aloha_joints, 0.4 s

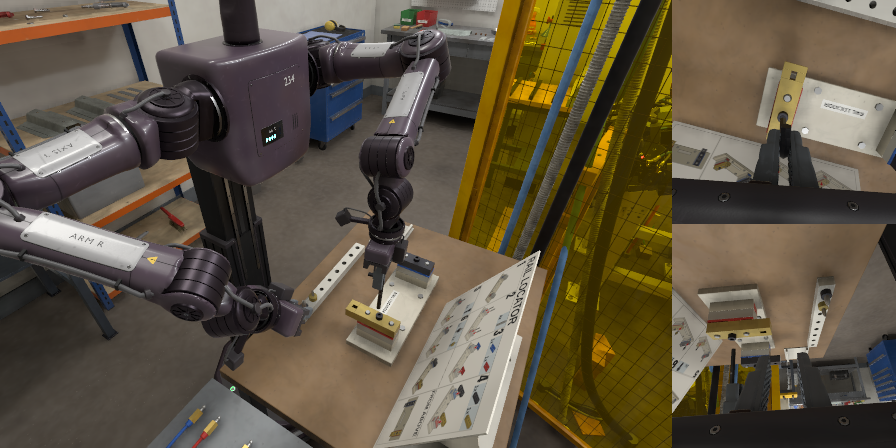R joints 71 92 -93 121 -49 30 30, 342 -235 203, -1 71 -70, -100 -2 0, 25. L joints 102 0 -112 88 -65 13 10, 435 -80 196, -1 -6 -100, -18 98 -6, 8. Torso joints 869. Base. Camera 657 -590 772, -43 67 -61, 84 54 0
[1.784, -0.002, -1.950, 1.538, -1.132, 0.229, 0.166, 0.07, 1.244, 1.599, -1.619, 2.112, -0.859, 0.518, 0.531, 0.23, 0.869, 0.000, 0.000, 0.000]

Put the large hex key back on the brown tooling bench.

[1.702, 0.587, -1.990, 2.004, -0.721, 0.047, -0.110, 0.00, 1.232, 1.454, -1.593, 2.155, -0.796, 0.400, 0.694, 0.23, 0.869, 0.000, 0.000, 0.000]
